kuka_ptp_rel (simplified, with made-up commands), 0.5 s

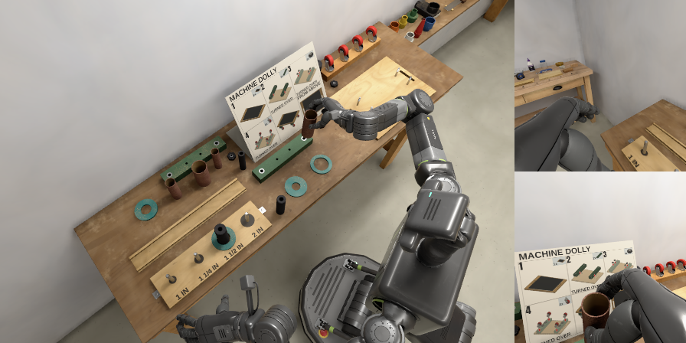R joints 90 62 -55 130 -134 106 -65, 490 -290 252, 58 20 -79, 53 -83 17, 38, tips 15 18 124, 24 72 125, 7 70 125, -10 43 56, -22 42 51. L joints 77 71 -24 125 -125 109 -88, 446 393 312, 54 -18 -82, -53 -83 -17, 96, tips 15 12 123, 21 -106 124, 4 -106 125, -13 -107 122, -28 -104 102. Torso joints 231. Base. Camera 270 393 1200, 26 -39 -89, -86 -51 -3

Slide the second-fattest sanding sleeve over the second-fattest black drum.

R: PTP_REL {A1 6.16, A2 -14.84, A3 -7.28, A4 -3.87, A5 1.27, A6 -2.71, A7 1.13}
R: GRIP(23.3)
L: PTP_REL {A1 -0.26, A2 0.09, A3 0.00, A4 0.05, A5 -0.04, A6 -0.18, A7 0.08}
